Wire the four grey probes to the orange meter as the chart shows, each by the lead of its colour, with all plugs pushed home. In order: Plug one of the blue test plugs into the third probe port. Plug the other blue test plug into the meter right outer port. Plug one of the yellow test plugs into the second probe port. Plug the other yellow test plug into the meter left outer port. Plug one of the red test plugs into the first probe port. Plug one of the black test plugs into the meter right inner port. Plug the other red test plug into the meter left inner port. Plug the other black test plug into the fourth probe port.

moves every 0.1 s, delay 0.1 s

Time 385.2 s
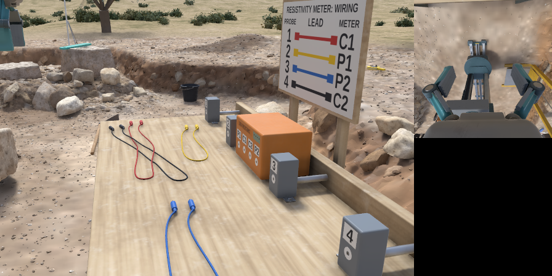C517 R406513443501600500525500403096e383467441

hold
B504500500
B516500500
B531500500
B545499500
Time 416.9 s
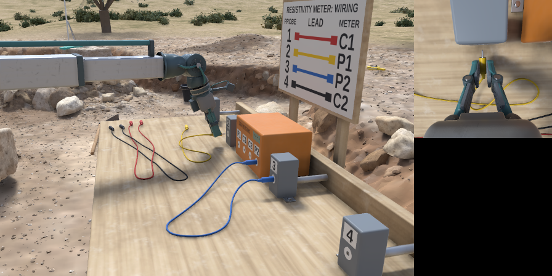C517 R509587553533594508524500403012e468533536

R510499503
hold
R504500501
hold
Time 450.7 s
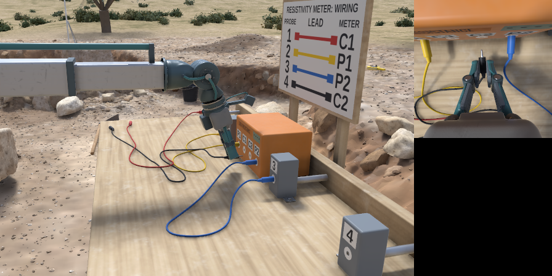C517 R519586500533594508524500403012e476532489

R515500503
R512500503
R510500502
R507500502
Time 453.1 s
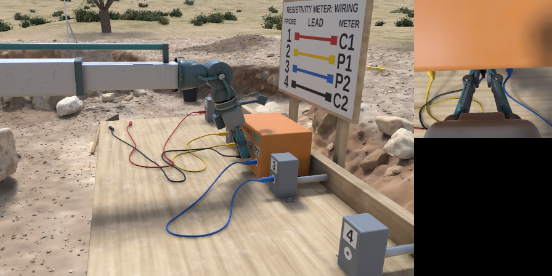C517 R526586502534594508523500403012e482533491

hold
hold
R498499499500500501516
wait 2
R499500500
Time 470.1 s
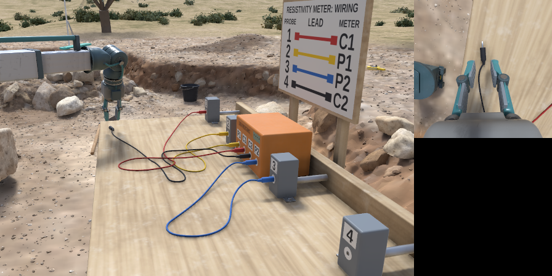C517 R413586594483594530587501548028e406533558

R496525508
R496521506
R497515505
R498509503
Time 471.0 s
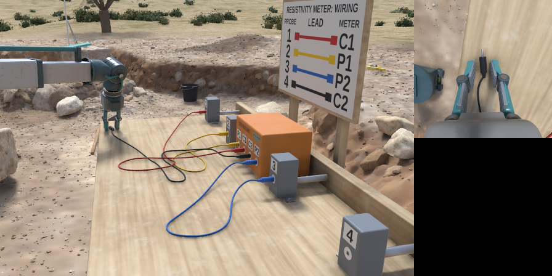C517 R411595596483594530588501548028e404540561

hold
R500500500
hold
hold
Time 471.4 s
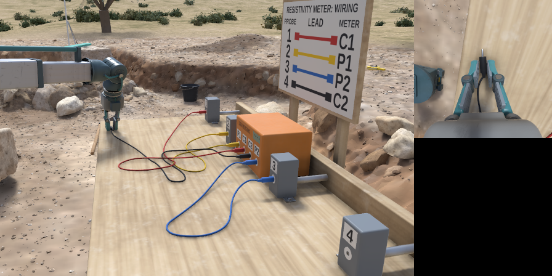C517 R411595596483594530588501548012e404540561

hold
hold
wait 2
R502489496500501500500
R505478490500503500500
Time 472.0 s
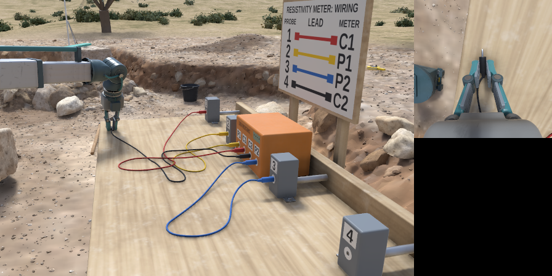C517 R411595596483594530588501548012e404540561

R512466478500506500500
R519463466500510500500
R526468455500513500500
R530478447500514500500
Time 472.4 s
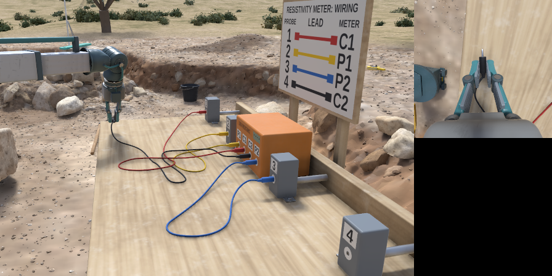C517 R417583586486594531592501539012e407529551

R533488442500514500500
R534495440500514500500
R534498440500514499500
R534500440500514499500
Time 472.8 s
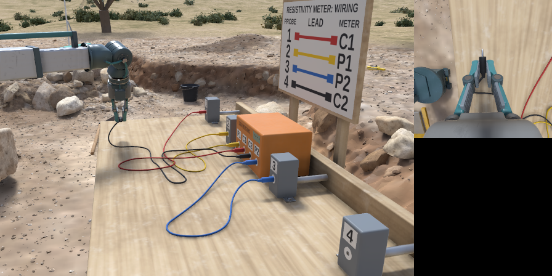C517 R429580566492594534597501523012e414527531

R534501440499514499500
R534501440499515500500
R534501440499515500500
R534500440500514500500
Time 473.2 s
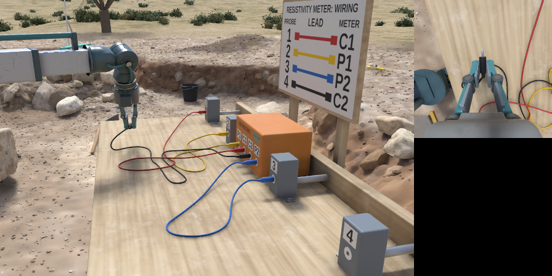C517 R442580545498594534600500505012e421527513

R534500440500514500500
R534500440500514500500
R534501440499514500500
R534501439499514500500
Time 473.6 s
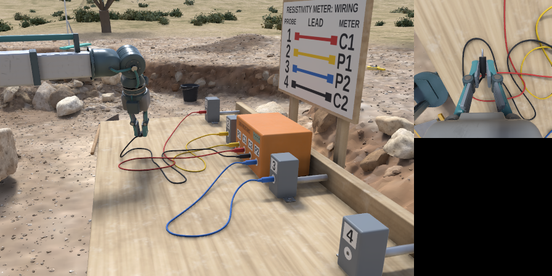C517 R452580526503594535600501490012e427527499

R534501439499514500500
R534500439500515499500
R534500440500515499500
R534500440500515499500
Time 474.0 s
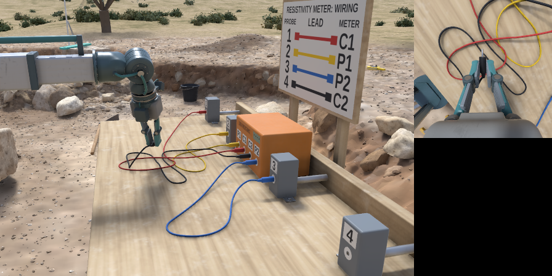C517 R466580502510594533596500471012e436527477

R534501440499514500500
R534501439499514500500
R534501439499514500500
R533501439500514500500
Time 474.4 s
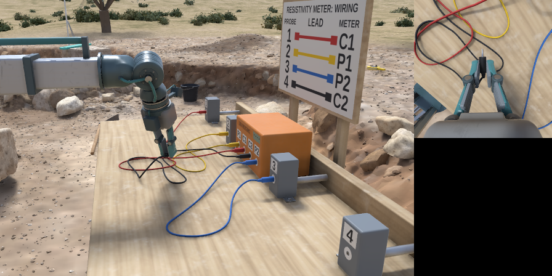C517 R478580481515594531589500455012e445527461

R533500440500514500500
R534500440500515500500
R534500439499515500500
R534501439499514500500
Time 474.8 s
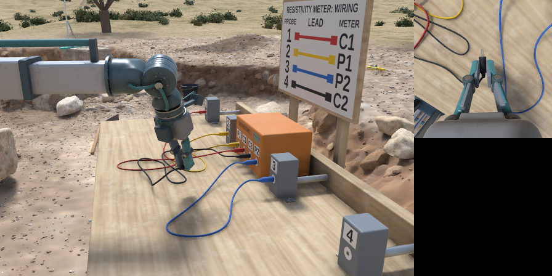C517 R491580460520594528580501440012e454527444

R534501439499514500500
R534501440500514500500
R534500440500514500500
R534500439500515500500
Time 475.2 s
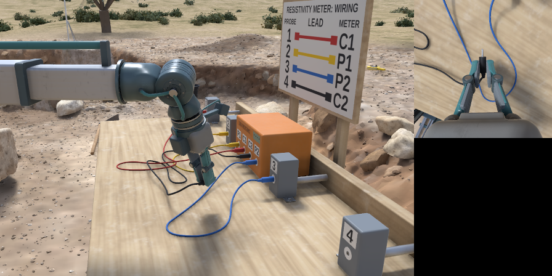C517 R503581439524594524569501427012e464527427

R534500439499515499500
R534501439499514499500
R533501439499514500500
R533501439500514500500
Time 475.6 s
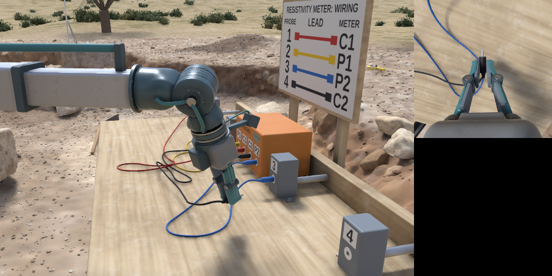C517 R514581421528594520557500418012e472528415

R534500440500514500500
R535501440500514500500
R537503441499515500500
R539505445499514500500
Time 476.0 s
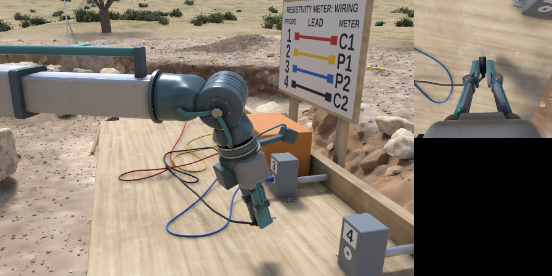C517 R528581397531594514540501408012e486528395

R541509455499513500500
R541513468500512500500
R534514483500509499500
R524512494
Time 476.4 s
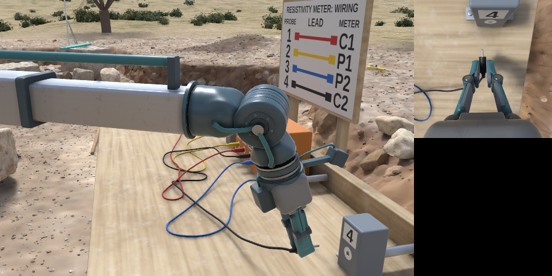C517 R540584385532594509527501404012e496530387

R512507499
R505503501500501500500
hold
hold
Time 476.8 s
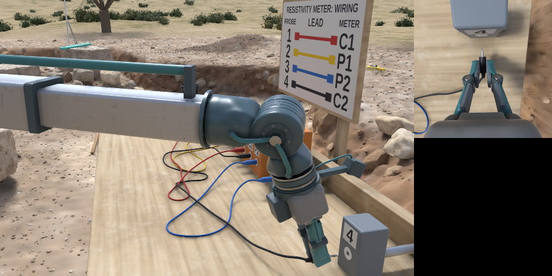C517 R545587384533594508524500403012e502533386

hold
R507499501
R513499503
R517499504
R515500504
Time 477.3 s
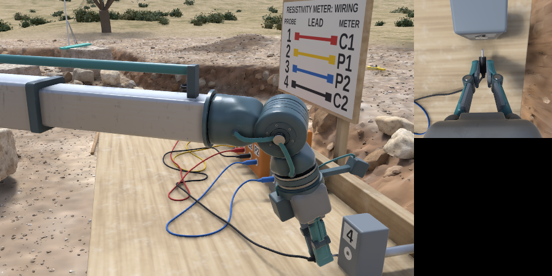C517 R548587385533594509524501403012e505533386

R512500503
R510500502
R507500502
hold
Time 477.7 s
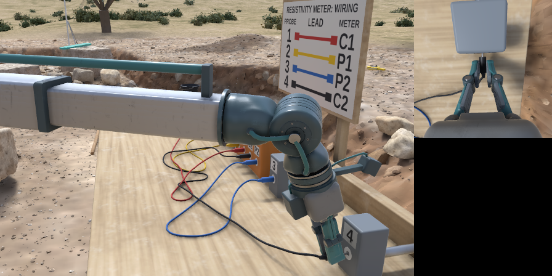C517 R551587386533594508524501403012e509533387

R504500501
hold
hold
R508500502500500498500
R512500503500500497500
